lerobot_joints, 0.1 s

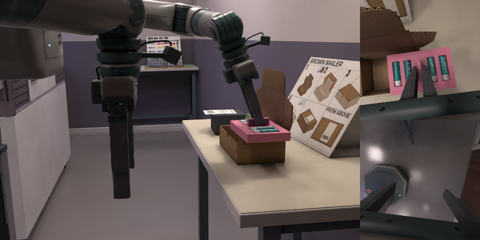R joints -2 86 -12 144 -104 85 -125, 322 -411 128, 0 0 -100, 0 -100 0, 128. L joints 83 16 -95 98 -118 83 88, 654 -2 126, 34 1 -94, 5 -100 0, 11. Torso joints 829. Base. Camera 375 -1050 350, 6 98 -20, 100 -7 -2
{"right_j1.pos": -1.5, "right_j2.pos": 86.1, "right_j3.pos": -12.4, "right_j4.pos": 144.2, "right_j5.pos": -103.7, "right_j6.pos": 85.0, "right_j7.pos": -124.9, "right_grip.pos": 100, "left_j1.pos": 82.9, "left_j2.pos": 15.8, "left_j3.pos": -94.5, "left_j4.pos": 98.0, "left_j5.pos": -118.0, "left_j6.pos": 83.2, "left_j7.pos": 88.0, "left_grip.pos": 9, "t1.pos": 828.5, "forward.pos": 0.0, "left.pos": 0.0, "turn_left.pos": 0.0}

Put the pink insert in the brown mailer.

{"right_j1.pos": -1.6, "right_j2.pos": 86.2, "right_j3.pos": -12.5, "right_j4.pos": 144.2, "right_j5.pos": -103.7, "right_j6.pos": 84.9, "right_j7.pos": -124.9, "right_grip.pos": 100, "left_j1.pos": 83.2, "left_j2.pos": 24.9, "left_j3.pos": -95.0, "left_j4.pos": 104.0, "left_j5.pos": -118.0, "left_j6.pos": 81.7, "left_j7.pos": 85.4, "left_grip.pos": 0, "t1.pos": 828.4, "forward.pos": 0.0, "left.pos": 0.1, "turn_left.pos": 0.0}
